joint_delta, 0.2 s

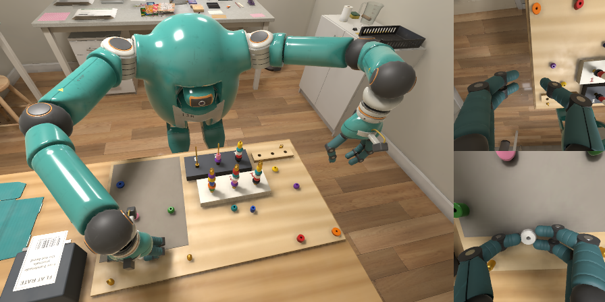R joints 107 54 -80 64 100 -90 -56, 608 -229 10, -16 1 -99, 2 100 1, 18, tips 0 -21 129, 12 16 130, -12 13 130. L joints 108 82 -62 92 -80 102 -62, 534 332 171, 0 1 -100, -17 -99 -1, 34, tips 0 26 145, 12 -25 147, -12 -25 146. Torso joints 379. Base. Camera 840 -95 622, -65 20 -74, 24 97 5

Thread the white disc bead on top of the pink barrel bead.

R499500499500499501500497t500503500i500499500m500501500 L500499500499500500500501t500500500i500500500m500501500 B500500500
